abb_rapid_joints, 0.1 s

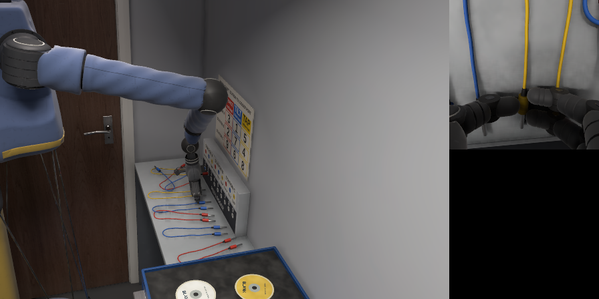R joints 80 20 -123 92 -53 -18 92, 724 -80 7, 13 -4 -99, 36 93 1, 7, tips 0 -17 159, 15 13 159, -15 13 160. Torso joints 946. Base. Camera -64 -1661 1144, 45 77 -45, 88 -48 6
MoveAbsJ [80.2,20.0,-123.4,91.5,-53.3,-18.2,92.0], vmax, fine, tool0;
g_MoveTo 7.4;
Set_thumb [0.0,-16.8,159.2];
Set_index [15.2,13.0,159.2];
Set_middle [-15.2,13.1,159.9];
Set_torso [945.8];
Set_base [0.0,0.0,0.0];

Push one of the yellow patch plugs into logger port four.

MoveAbsJ [80.3,19.3,-123.4,91.0,-54.8,-18.1,92.9], vmax, fine, tool0;
g_MoveTo 0.0;
Set_thumb [0.0,-10.1,156.2];
Set_index [15.2,11.8,158.3];
Set_middle [-15.2,7.6,158.6];
Set_base [0.0,0.1,0.0];
